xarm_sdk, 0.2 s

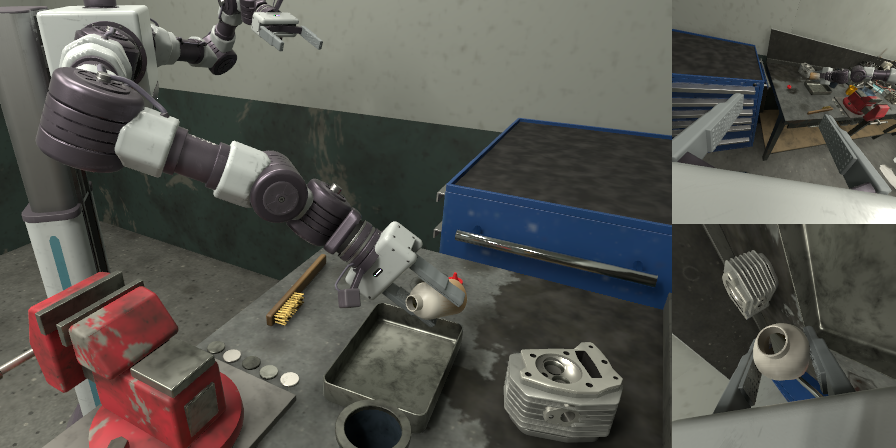R 533 -664 945, 71 -41 -57, -39 44 -81, 50. L 474 85 1225, 37 -86 -33, -91 -41 4, 104. Camera 240 -1188 1358, 22 87 -43, 97 -25 0
right.set_servo_cartesian([532.7, -664.4, 944.5, -125.0, 8.6, -125.8])
right.set_gripper_position(405)
left.set_servo_cartesian([473.5, 85.3, 1224.9, 173.1, -70.3, -59.2])
left.set_gripper_position(850)

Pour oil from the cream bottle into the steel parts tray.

right.set_servo_cartesian([533.1, -667.2, 944.9, -124.3, 13.3, -128.7])
right.set_gripper_position(330)
left.set_servo_cartesian([473.3, 85.3, 1225.0, 173.1, -70.4, -59.3])
